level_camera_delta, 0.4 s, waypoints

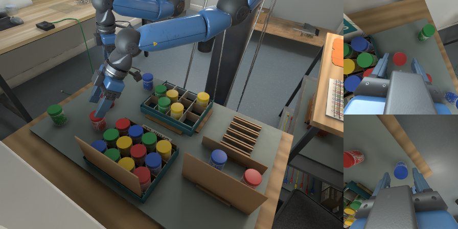R -236 442 707, -8 100 -4, -47 0 88, 63. L -219 437 440, -51 82 -27, -47 0 89, 63. Base. Camera 546, 3 73 69, 100 -4 0

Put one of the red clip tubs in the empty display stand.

R499500501 L501530500500500500500 B500500500
